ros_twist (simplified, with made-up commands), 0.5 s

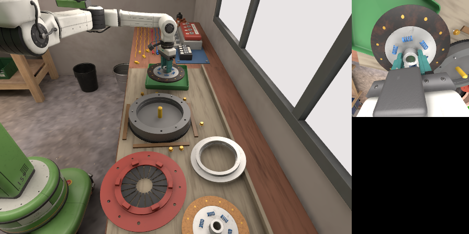R 731 416 154, -1 0 -100, 59 -81 0, 39. Base. Camera 750 -564 696, 4 73 -68, 100 0 6

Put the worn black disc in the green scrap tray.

twist: {linear: {x: 0.011, y: 0.158, z: -0.036}, angular: {x: 0.00, y: 0.00, z: 0.00}}
gripper: {position: 0.000}
cmd_vel: {linear: {x: 0.000, y: 0.000}, angular: {z: 0.000}}
